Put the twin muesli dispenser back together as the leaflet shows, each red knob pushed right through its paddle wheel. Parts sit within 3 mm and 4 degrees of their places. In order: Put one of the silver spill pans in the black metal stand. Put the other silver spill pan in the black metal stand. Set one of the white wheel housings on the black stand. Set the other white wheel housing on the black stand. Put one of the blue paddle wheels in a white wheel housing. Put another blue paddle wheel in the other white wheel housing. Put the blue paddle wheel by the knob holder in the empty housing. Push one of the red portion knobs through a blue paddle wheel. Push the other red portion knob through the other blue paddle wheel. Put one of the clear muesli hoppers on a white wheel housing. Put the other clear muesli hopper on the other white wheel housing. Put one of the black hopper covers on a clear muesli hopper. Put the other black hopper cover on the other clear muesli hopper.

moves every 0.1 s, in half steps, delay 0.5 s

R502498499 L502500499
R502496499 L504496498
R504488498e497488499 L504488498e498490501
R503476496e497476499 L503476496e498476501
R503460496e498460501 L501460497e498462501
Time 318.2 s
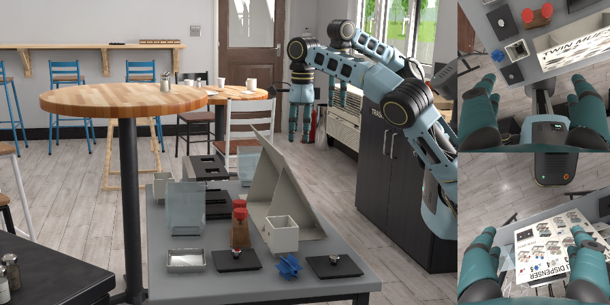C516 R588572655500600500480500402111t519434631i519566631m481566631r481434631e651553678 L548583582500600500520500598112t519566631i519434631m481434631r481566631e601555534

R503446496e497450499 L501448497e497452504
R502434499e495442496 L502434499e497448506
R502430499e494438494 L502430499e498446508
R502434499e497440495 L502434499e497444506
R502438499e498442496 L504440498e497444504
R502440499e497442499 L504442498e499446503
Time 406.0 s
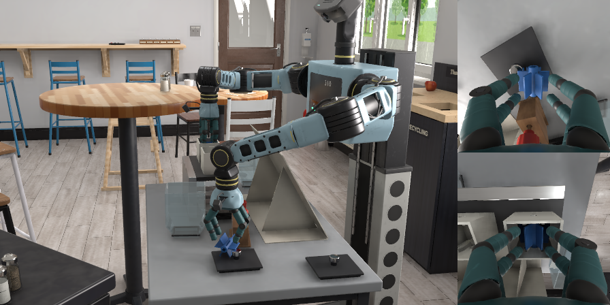C516 R483611675499600499485501599038t519472631i519527631m481527631r481473631e513568745 L498649562501600500405501531044t518530631i519470631m481470631r481530631e565565536

R500470500i500507501m500507501
R496456500500492500500 L502486499t500496499i500506499m500506499r500494499
R489454501500476500500t500499500r500494501 L501462502t500486494i500522491m500522491r500479492
R476458502502454499500t500502500i500498500m500498500r500501500 L500428512500492500500t500475488i500538479m500537479r500463480
R463464502502430499500t500503500i500495500m500495500r500505500 L498394529500480500500t500470484i500544472m500544471r500456472
R451468502502412499500e481486474 L496374550499464498500t500477487i500535476m500535476r500465476
R444472501503400501500e480484472 L492366573499448498500t500481490i500530481m500531481r500470481
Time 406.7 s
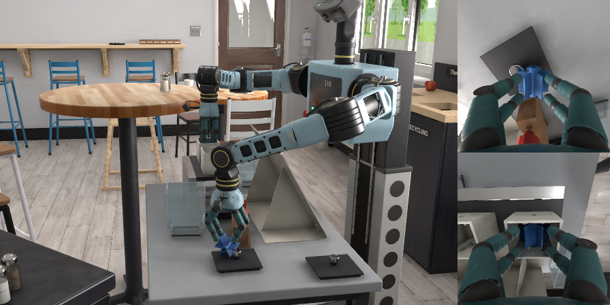C516 R483610675499600499485501599043t519470631i519529631m481529631r481471631e513568745 L498649562501600500405501531029t518522631i519477631m481477631r481523631e565565536

R441472501501394502500r500502500 L491370592499436498500t500483492i500527484m500528484r500473484
R439474502501390502500 L487378605500426500500t500485493i500525486m500525486r500475486
R439474502501390502500 L488390614500418500500t500486494i500523488m500524488r500477488e452446549
R442476502501392502500 L487402621500414500500t500487495i500522489m500522489r500478489
R448478501500404500500 L487414626500410500500i500521489r500479489
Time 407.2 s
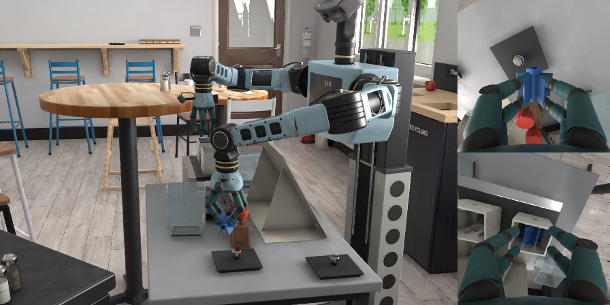C516 R477602675500600499454500589042t519471631i519530632m481530632r481469632e511566742 L498635565500600500403500522011t518514628i519487628m481487628r481513628e566559535

R457482501500420500500 L486424629500408500500t500488495i500521490m500521490r500480490
R470488500501444502500 L486434631500406500500i500520490m500520490
R485492502501468502500 L487442633501404502500t500489496i500519491m500519491r500481491
R496496500 L487450633501404502500r500482492
L485458634501402502500i500518491m500518491
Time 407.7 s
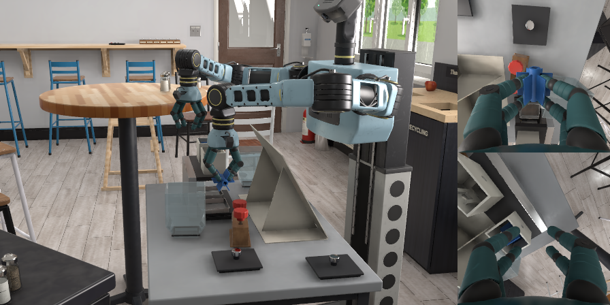C516 R465597676500600500406500535040t519472631i519529632m481528632r481471632e507563736 L495612585500600500404500473012t518515628i519487628m481487628r481514628e558549542

L485466634503402501500m500518492
L485476634503402501500t500490496i500517492m500517492r500483492
L486486624501410502500
L489494609501422502500i500516493m500516493r500484493
L493506582502442504500
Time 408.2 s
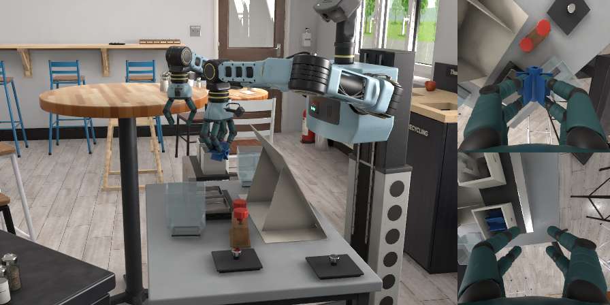C516 R458595676501600500400501498040t519472631i519529632m481528632r481471632e505562733 L492599611500600499439499421012t518515628i519487628m481487628r481514628e548541559

L497522552502462504500
L498528526502478504500
hold
L501510502
hold
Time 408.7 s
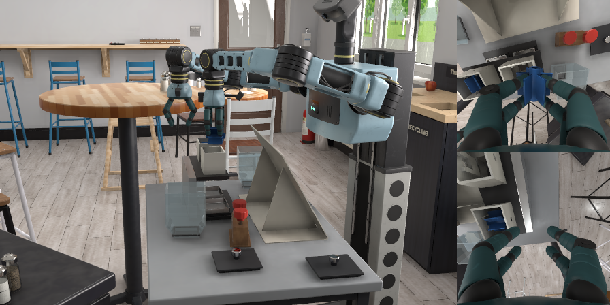C516 R458595676500600500400500497040t519472631i519529632m481528632r481471632e505562732 L488594637501600499498499400012t518515628i519487628m481487628r481514628e541538581

hold
hold
hold
hold
R504498498
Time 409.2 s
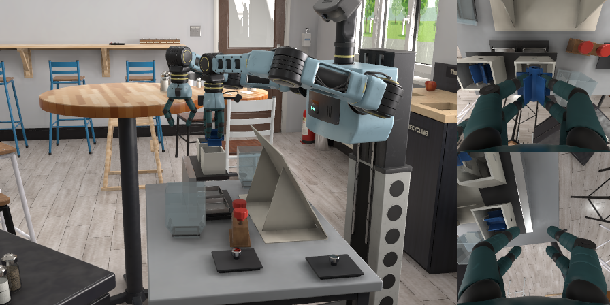C516 R458595676500600500400500497040t519472631i519529632m481528632r481471632e505562732 L487598644499600500516500401012t518515628i519487628m481486629r481514628e540540587

L504500495
hold
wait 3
R504498498 L502504499498498505500
L500508500497498511500i500515493m500515494r500485494
L499512498497496515500
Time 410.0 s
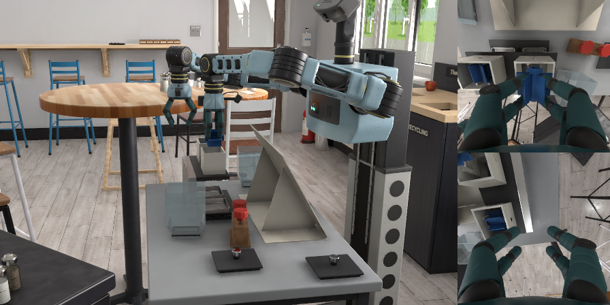C516 R458595676500600500400500497040t519472631i519529632m481528632r481471632e505562732 L487598643499600500516500401012t518515628i519487628m481486629r481514628e540540586

L499514498499496519500
L501516497498496522500
L504520498497498520500e508486489
L506522499499500514500
L507522501
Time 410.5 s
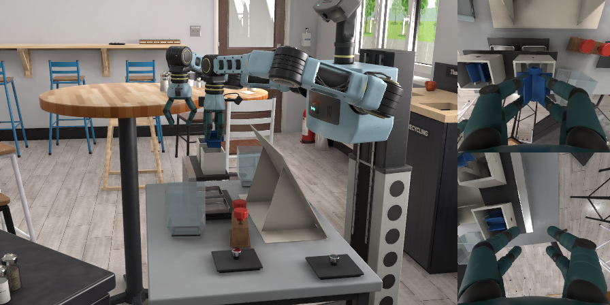C516 R459595676500600500400500497040t519472631i519529632m481528632r481471632e505562732 L487599643495600499517500401012t518515628i519487628m481486629r481514629e540539586

L507518501500500500500
L506512499501500493500
L506506499502500487500
L504504500503500485500
L504504498503500485500
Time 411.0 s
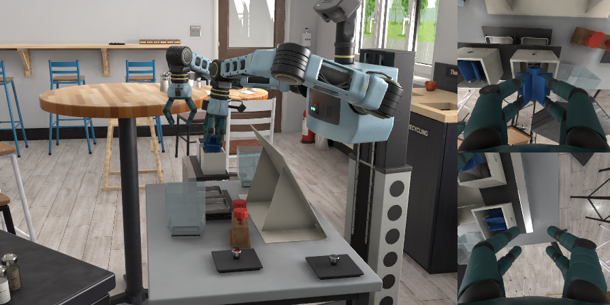C516 R459594676500600500400500497040t519472631i519529632m481528632r481471632e505562732 L487603643483599498518501402012t518515628i519487628m481486629r481514629e541537583

L502506499504500486500
L501510497502500487500
L499512498501500490500
L499518498502500492500
L499520498501500493500
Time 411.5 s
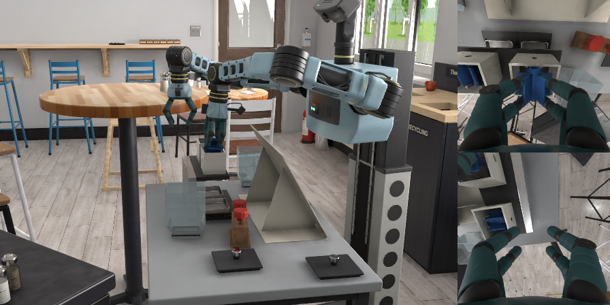C516 R458595676500600500400500497040t519472631i519529632m481528632r481471632e505562732 L487605643491600499518500402012t518515628i519487628m481486629r481514629e540539585

L498522496t500491497m500514494r500486494
L499522498501500497500
L501516497
L502508499
L504502498500500500500
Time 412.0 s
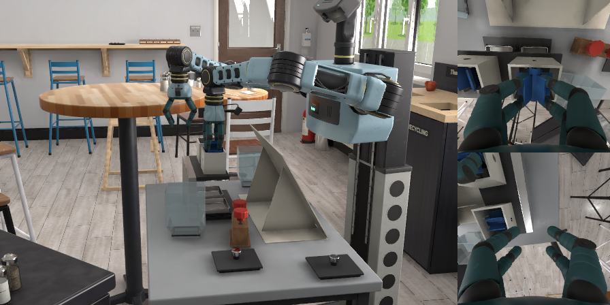C516 R459595676500600500400500497040t519472631i519529632m481528632r481471632e505562732 L487608643498600500518500402012t518515628i519487628m481486629r481514629e539543586

hold
Lt500492497i500514494m500513495r500487495
hold
Lt500494498i500510496m500510496r500490496
Lt500498500i500504499m500503499r500497499
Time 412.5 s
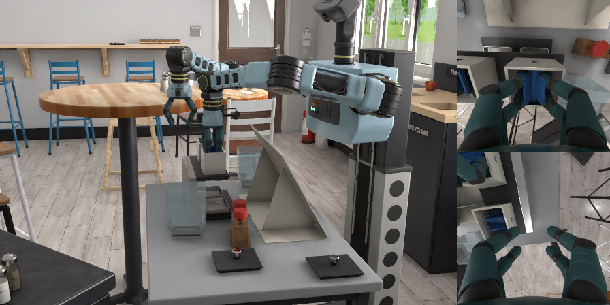C516 R459594676500600500400500497040t519472631i519529632m481528632r481471632e505562732 L486611643500600500518500402012t518515629i519487628m481486629r481514629e538545587

Lt500501500i500499500m500499500r500501500
Lt500503500i500497500m500497500r500503500
Lt500505500i500495500m500495500r500505500
Lt500510501i500489501m500489501r500510501
Lt500510502i500489502m500488502r500511502
Lm500492502r500508502
Lt500502501m500496501r500504501
Li500497501
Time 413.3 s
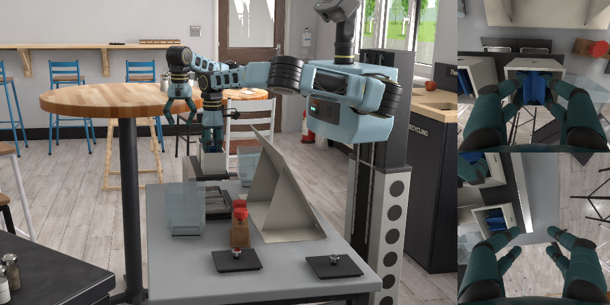C516 R459595676500600500400500497040t519472631i519529632m481528632r481471632e505562732 L486611643500600500518500402019t518519629i519483629m481483629r481518629e538545587

L502500499i500496501
Lm500497501r500503501
R502498499 Lt500502501i500495501
Lm500497501
Lt500502500i500494500m500496500r500504500
L502498499t500507500i500489500m500492500r500509500
L502486499t500518499i500478499m500480499r500520499
L504472498t500520499i500475499m500478499r500523499
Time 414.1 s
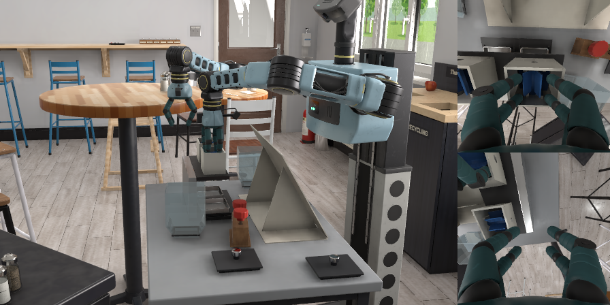C516 R459594676500600500400500497040t519472631i519529632m481528632r481471632e505562732 L486611643500600500518500402037t518527631i519474631m481474631r481526631e538545587

L503468496t500521499i500473499m500476499r500524499
L502470492t500521499i500473499m500476499r500523499
L499480478t500518499i500476498
L493486463500502500500t500498500i500501500m500501500r500498500
L491492446t500491501i500511501m500509501r500491501
L490498437t500490501i500512502m500510501r500490501
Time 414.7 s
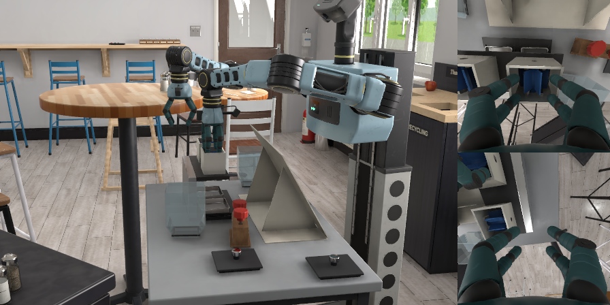C516 R458594676500600500400500497040t519472631i519529632m481528632r481471632e505562732 L486609643500600500518500402049t518534631i519469630m481468630r481533630e538544587

L488500433500502500500i500508501
L488504438
L491506450
L497510465500502500500
L499508478
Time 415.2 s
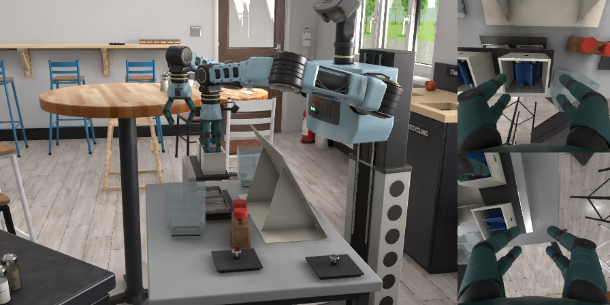C516 R458594676500600500400500497040t519472631i519529632m481528632r481471632e505562732 L485606637500600500517500401075t518545631i519453630m481455631r481545630e539542584

hold
L502500495
hold
hold
L503508496
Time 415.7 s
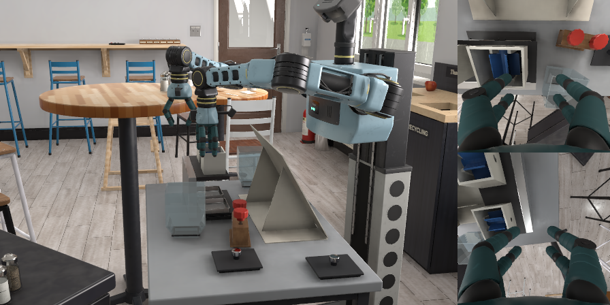C516 R458594676500600500400500497040t519472631i519529632m481528632r481471632e505562732 L483607627500600500516500401067t518541631i519459631m481458631r481541631e540543577

L503518494
L503524494
L504526495
L504520503
L502512508
L502502515
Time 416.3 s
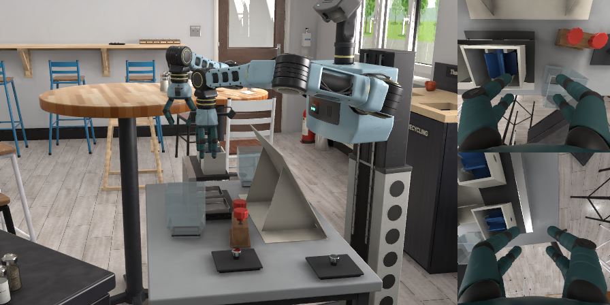C516 R458594676500600500400500497040t519472631i519529632m481528632r481471632e505562732 L482608626500600500516500401067t518541631i519459631m481458631r481541631e540543576

L499498519
L499496523
L499496523
L500496521
L501498518
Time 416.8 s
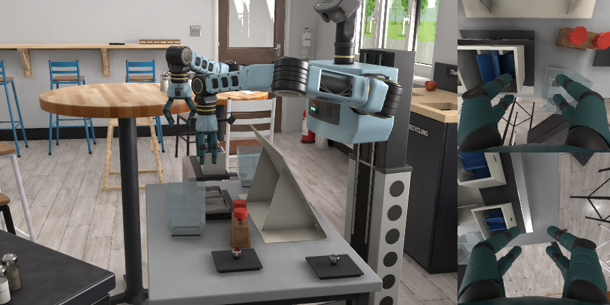C516 R458594676500600500400500497040t519472631i519529632m481528632r481471632e505562732 L482612626500600500516500401067t518541631i519459631m481458631r481541631e540545576

L501500513
L501500511
hold
hold
hold
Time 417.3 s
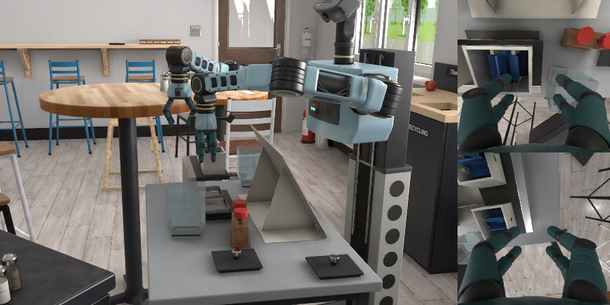C516 R458594676500600500400500497040t519472631i519529632m481528632r481471632e505562732 L482611631500600500516500401067t518541631i519459631m481458631r481541631e539546581

hold
Rt500493500i500507500m500507500r500494500 L504476498
L503454494500502500500
L505444484500512500500
Ri500502499r500497499 L506450469500526500500
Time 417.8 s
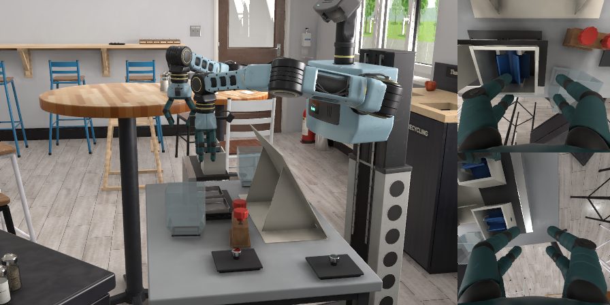C516 R458594676500600500400500497040t519472631i519529632m481528632r481471632e505562732 L481612633500600500516500401067t518541631i519459631m481458631r481541631e539546582

L508464445500550500500
L511478421500572500500
L514490401500592500500
R506498494500498500500 L516500388499602498500
R517502477 L518508383499608498500
R532506450 L517514381499610498500
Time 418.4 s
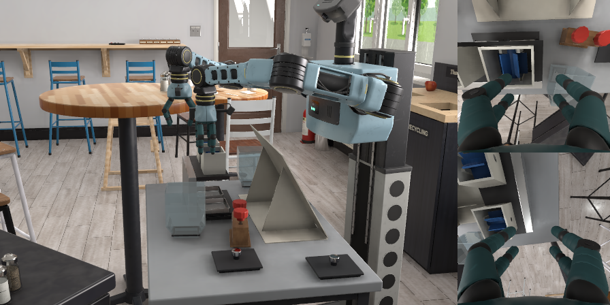C516 R458594676500600500400500497053t519465631i519535632m481535632r481466632e505562732 L482605631500600500510500401067t518541631i519459631m481458631r481541631e540543580

R551510415500496500500e484490463 L517520381500612500500
R570514386e478488448 L517524381500612500500
R582516363501496502500e475490427 L517530381500612500500
R591518351498494501500 L517534381498612501500
R593518346498494501500 L517538381498612501500
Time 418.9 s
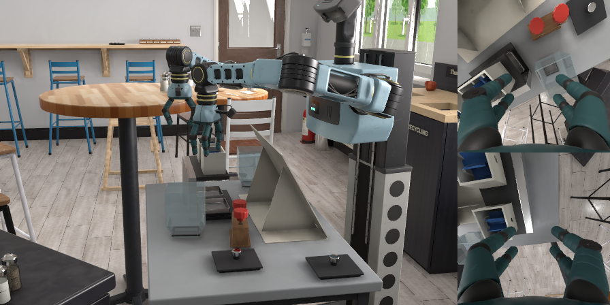C516 R459595674500600500400500497053t519465631i519535631m481535631r481465631e504562731 L484603610500600500446500416067t518541631i519459631m481458631r481541631e546544562

R595522345 L518544383498610501500
R595528345498496501500 L517550386498610501500
R594534348497496499500e498506368 L515556387499608498500
R592544348497494499500 L515562387500608500500e532530466
R590554352 L514566389500608500500
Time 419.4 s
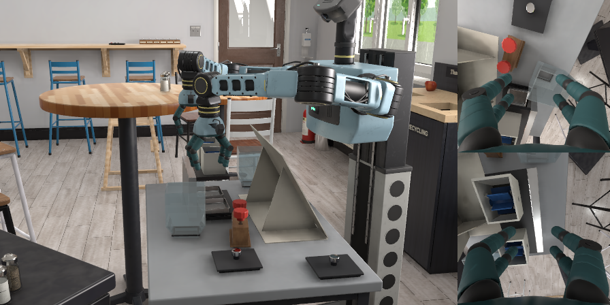C516 R473598650500600500400500494053t519465631i519535631m481535631r481465631e500561717 L486608587500600501403500476067t518541631i519459631m481458631r481541631e554549547

R589564355496496502500 L516570393498604501500
R586574361495496503500 L515572398498598501500
R579584374 L514564414498584501500
R567590394 L509552433498568501500
R548590426 L507532459498544501500
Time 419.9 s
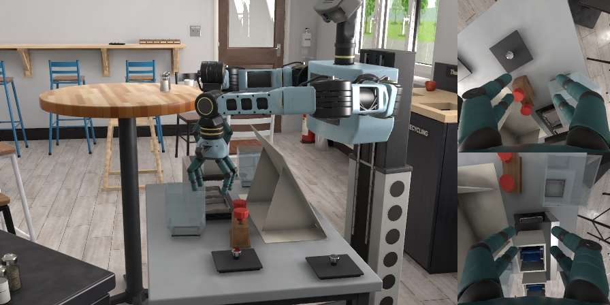C516 R491605620500600501400500491053t519465631i519535631m481535631r481465631e500563692 L489619564501600501413500549067t518541631i519459631m481458631r481541631e561555539

R530580456
R514556481
hold
hold
hold
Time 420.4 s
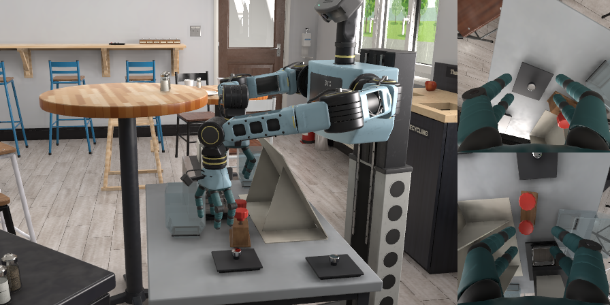C516 R506620594499600500401499489053t519465631i519535631m481535631r481465631e508569670 L491632546501600500455500589067t518541631i519459631m481458631r481541631e565561536

R501500502498498501500
hold
hold
hold
hold
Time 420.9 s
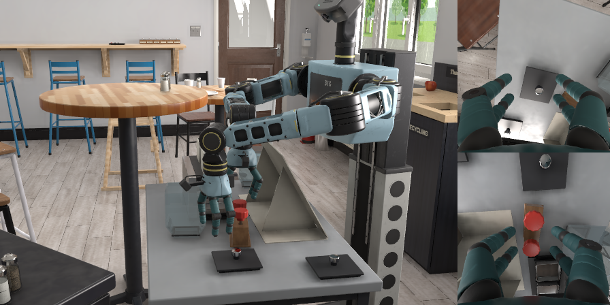C516 R508629590499600499401499489053t519465631i519535631m481535631r481465631e510573667 L491633544501600500461501592067t518541631i519459631m481458631r481541631e565561536

R500500504 L502498504
R499500507 L501498506
hold
hold
L500498504
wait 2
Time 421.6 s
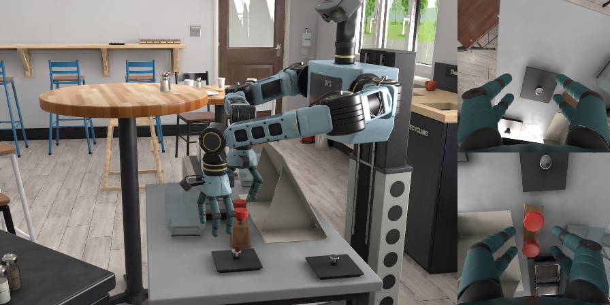C516 R508629590499600498401498488053t519465631i519535631m481535631r481465631e510573668 L491633544501600500461501592067t518541631i519459631m481458631r481541631e565561536

R501512502502502499500
R503526501504502498500
R503542501504502498500
R504552503504502498500
R502550504
R502542504
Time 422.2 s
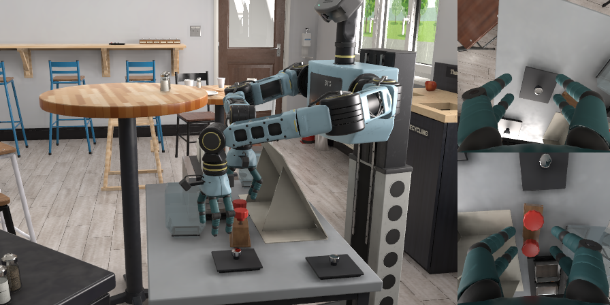C516 R508629590499600498401498488053t519465631i519535631m481535631r481465631e510573668 L491633545501600500461501592067t518541631i519459631m481458631r481541631e565561536

R502526504
hold
hold
hold
hold
